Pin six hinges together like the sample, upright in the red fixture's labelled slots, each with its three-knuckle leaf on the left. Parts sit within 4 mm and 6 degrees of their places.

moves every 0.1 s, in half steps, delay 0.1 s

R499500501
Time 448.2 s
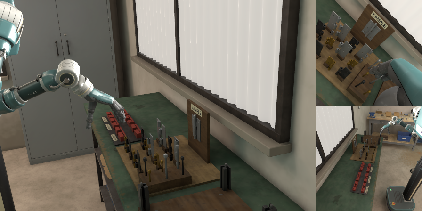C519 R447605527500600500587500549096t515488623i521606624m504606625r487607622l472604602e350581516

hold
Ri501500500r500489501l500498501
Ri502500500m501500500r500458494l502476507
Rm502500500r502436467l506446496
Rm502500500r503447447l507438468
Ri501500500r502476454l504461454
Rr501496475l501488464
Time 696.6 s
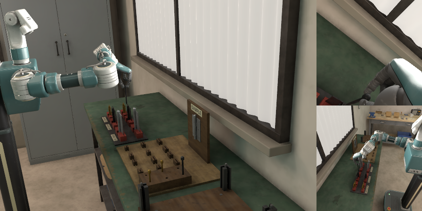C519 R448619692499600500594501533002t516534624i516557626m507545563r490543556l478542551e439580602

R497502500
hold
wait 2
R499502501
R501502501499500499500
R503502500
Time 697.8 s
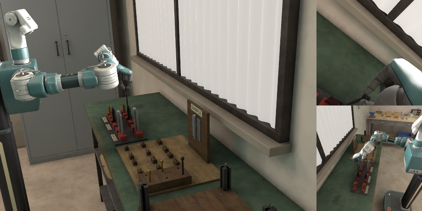C519 R449621691500600500594500533002t516534624i516557626m507545563r490543556l478542551e439581602

R500506500
R497506500
R496508502
R496510502
R496510502
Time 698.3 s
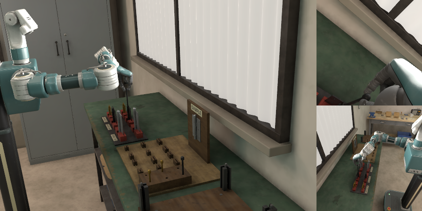C519 R449623691500600500594500533002t516534624i516557626m507545563r490543556l478542551e439583601

R497510500
R497512500
R496512502
R496510502
R496510502t500515495r500500499
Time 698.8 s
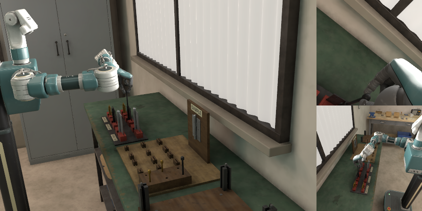C519 R449626691500600500594500533002t516534624i516557626m507545563r490543556l478542551e439585601

R497510500
R497508500
hold
hold
hold
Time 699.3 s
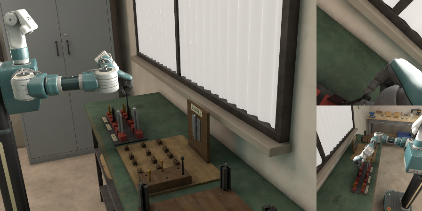C519 R449628691500600500594500533002t515534624i516557626m507545563r490543556l478542551e439586601

R497516503
R496534504
R494546503e500518500
R494546503
R496548502
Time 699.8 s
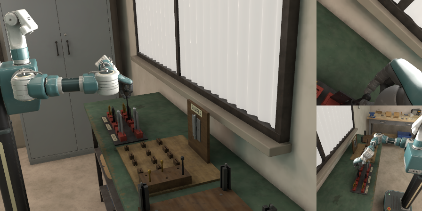C519 R448635692500600500594500533002t515534624i516557626m507545563r490543556l478542551e439588601

R497548503t502510497i502489496
R499542501t501507498i501493498
R497530500m500499501r500500501l500500501
R497516500
Rm500499502r500499501
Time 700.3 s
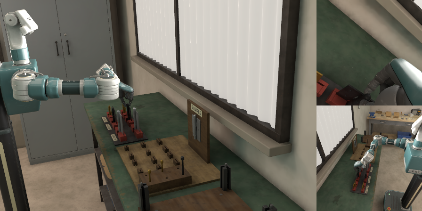C519 R448645692500600500595500533002t515534624i516558626m507545564r490543557l478542552e439595601

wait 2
Rt501504499i501496499
Rt500499500i500499500m500500499r500501500
Ri500501500
Rt500498500i500502500
Rt500498500i500502500
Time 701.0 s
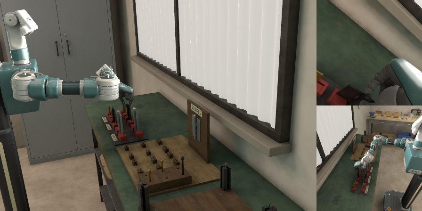C519 R448645692500600500594500533004t515532624i516560626m507544564r490543557l478542552e439595601

Rt500497500i499503500
Rt500495500i499507499m500499503r500500502l500500501
Rt500497500i499505499m500497504r500497504l501497503
Rm499499507r500497504l500499503
Rr500499503l501497504
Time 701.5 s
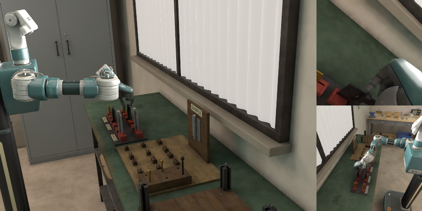C519 R448646692500600500594500533011t514528624i515566625m507542568r490541561l478540554e439595601

Rr500500502
Rm500500502r500500502l501499503
R497486500i500499500m500500502r500500502
R497466500m500500502r500500502
R504450487r500500502l500500501
